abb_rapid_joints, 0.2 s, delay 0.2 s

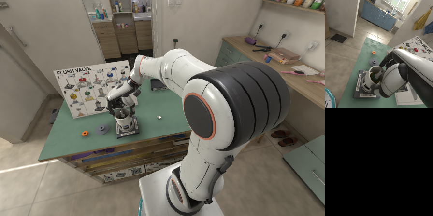R joints -3 -2 118 25 69 -101, 482 172 128, -11 7 -99, 42 91 2, 47, tips 22 20 176, 21 116 178, 9 61 99, -14 57 89, -30 56 80. Torso joints 462. Camera 14 128 647, 62 -25 -75, -37 -93 0
MoveAbsJ [-3.2,-1.6,117.7,25.0,69.2,-100.7], vmax, fine, tool0;
g_MoveTo 46.7;
Set_thumb [22.0,20.3,176.4];
Set_index [21.3,115.5,178.0];
Set_middle [8.8,61.1,99.2];
Set_ring [-13.7,57.1,88.9];
Set_little [-29.7,56.3,79.7];
Set_torso [462.3];

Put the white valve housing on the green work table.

MoveAbsJ [-3.2,-4.7,110.4,18.2,78.7,-96.0], vmax, fine, tool0;
g_MoveTo 31.6;
Set_thumb [21.9,36.1,174.7];
Set_index [22.4,99.6,177.0];
Set_middle [8.8,61.1,93.5];
Set_ring [-14.1,58.1,83.5];
Set_little [-29.7,57.5,75.4];
